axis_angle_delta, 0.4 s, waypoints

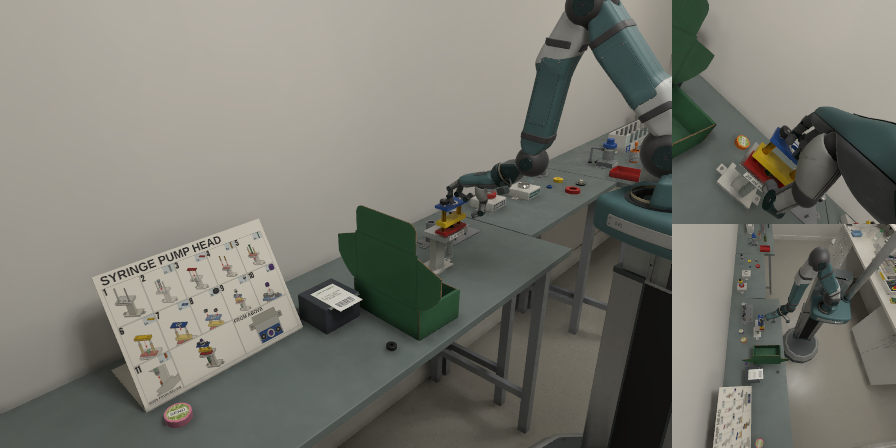R 206 -432 233, 9 -30 -95, 28 -91 31, 39, tips 15 9 115, 14 83 116, 7 44 74. Base. Camera 1136 546 763, -44 -81 -39, -87 50 -4

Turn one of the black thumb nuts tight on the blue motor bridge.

position: 2.5 -1.9 -0.2; rotation: 0.17 0.04 0.98 2.2; gripper: 3.9; thumb: -0.1 0.0 0.0; index: 0.1 -0.1 0.0; middle: 0.0 0.0 -0.1
base: 0.0 0.0 0.1
